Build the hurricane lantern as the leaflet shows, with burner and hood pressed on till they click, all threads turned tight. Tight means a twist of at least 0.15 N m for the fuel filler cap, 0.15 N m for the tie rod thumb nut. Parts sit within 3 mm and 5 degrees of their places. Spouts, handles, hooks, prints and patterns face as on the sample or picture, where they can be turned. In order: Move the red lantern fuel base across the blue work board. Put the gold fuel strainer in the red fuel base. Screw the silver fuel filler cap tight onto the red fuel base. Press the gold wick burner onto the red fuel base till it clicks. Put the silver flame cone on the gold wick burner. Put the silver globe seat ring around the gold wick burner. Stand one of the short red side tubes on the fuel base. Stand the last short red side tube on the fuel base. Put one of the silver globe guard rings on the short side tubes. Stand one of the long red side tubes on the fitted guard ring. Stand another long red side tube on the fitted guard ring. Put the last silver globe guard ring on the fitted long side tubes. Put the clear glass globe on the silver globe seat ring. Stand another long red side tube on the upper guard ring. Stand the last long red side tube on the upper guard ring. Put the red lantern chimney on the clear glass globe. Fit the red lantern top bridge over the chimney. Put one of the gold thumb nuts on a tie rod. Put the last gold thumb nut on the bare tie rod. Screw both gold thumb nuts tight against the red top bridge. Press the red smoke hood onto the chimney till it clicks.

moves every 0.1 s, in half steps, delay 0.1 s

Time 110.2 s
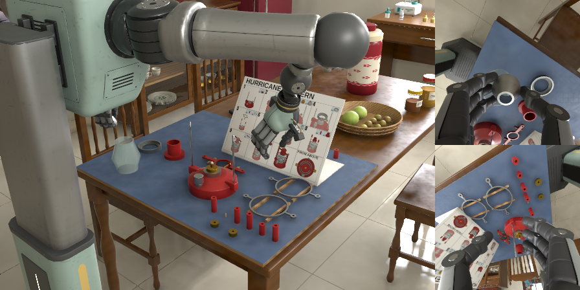C526 R539649550483593533412500453049t500466645i523532647m500533646r477533647e554554457 L408668643501600500517500599042t500528645i523475646m500468647r477477645e344562643

L560500399500458500500t500494499i500501500r500499501e581512536
L560500399500458500500t500495499m500508498r500498500
L566500403498458500500t500496499r500498500
L574498411496458500500t500497499i500500501m500507499
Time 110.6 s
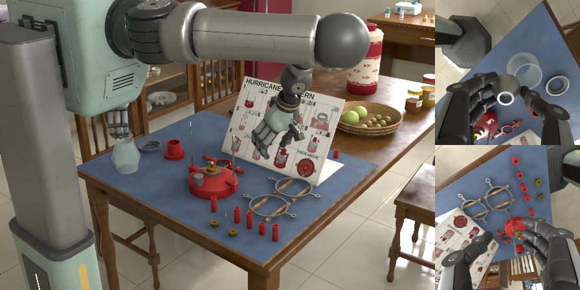C526 R539649550483593533412500453049t500466645i523532647m500533646r477533647e554554457 L420669624500600500489500599043t500529645i523475646m500468647r477476646e358565648

L587498430498456498500t500496499
L601500448498454498500t500494499i500501500m500509499r500501500e638506505
L611500470498454500500e634490499
L612498488498456500500e614492488
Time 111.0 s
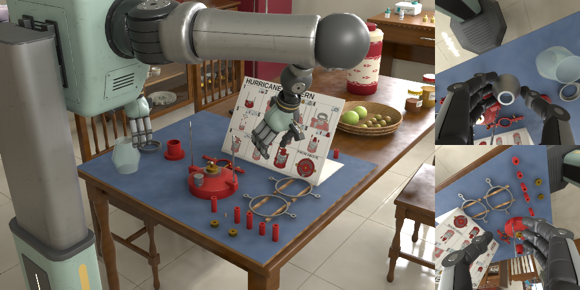C526 R539649550483593533412500453049t500466645i523532647m500533646r477533647e554554457 L442669607501600499454502589043t500529645i523475647m500469647r477475646e394569651

R498498498 L612498494498458498500m500508498
L614498494500458498500t500495499m500507498r500499500
L612498492500460500500t500496499i500500499e599492470
L610502492498460498500m500507499e597484464
